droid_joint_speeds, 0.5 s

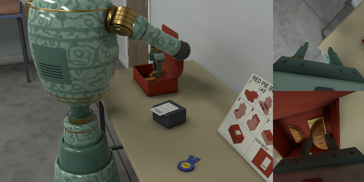R joints 52 39 -65 100 93 -111 133, 447 -203 889, 1 0 -100, -69 -72 -1, 49. L joints 92 34 -108 66 120 -85 40, 572 277 947, 0 1 -100, -27 -96 -1, 67. Torso joints 390. Base. Camera -1201 -994 1638, 79 44 -43, 48 -88 -2

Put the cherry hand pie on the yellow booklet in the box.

[-0.20, -0.17, -0.01, -0.41, -0.38, 0.38, -0.37, 0.57, 0.00, 0.00, 0.00, 0.00, 0.00, 0.00, 0.00, 0.39, 0.000, 0.000, 0.000, 0.000]
